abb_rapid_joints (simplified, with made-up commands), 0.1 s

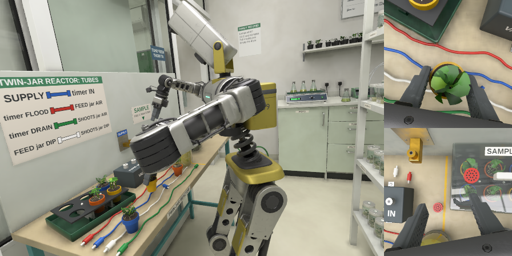R joints 95 95 -75 135 -96 90 54, 347 -373 247, 41 -11 -91, -26 -97 0, 59. L joints 75 32 -95 128 -131 81 75, 368 40 79, 37 -16 -91, -41 -91 0, 49. Torso joints 440. Base. Camera 268 776 408, -10 -97 -21, -99 13 -10
T_ROB_R: MoveAbsJ [95.0,95.2,-74.6,135.0,-96.1,90.0,53.8], v10, fine, tool0;
T_ROB_R: g_MoveTo 59.1;
T_ROB_L: MoveAbsJ [75.3,31.8,-94.7,127.6,-130.8,81.2,75.0], v10, fine, tool0;
T_ROB_L: g_MoveTo 49.1;
Set_torso [440.4];
Set_base [0.0,0.0,0.0];

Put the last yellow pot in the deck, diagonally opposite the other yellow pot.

T_ROB_R: MoveAbsJ [95.0,95.2,-74.6,134.9,-96.0,90.1,53.8], v10, fine, tool0;
T_ROB_L: MoveAbsJ [80.4,33.9,-90.3,124.7,-122.1,80.4,67.8], v300, fine, tool0;
T_ROB_L: g_MoveTo 47.4;
Set_base [-0.2,0.1,0.0];
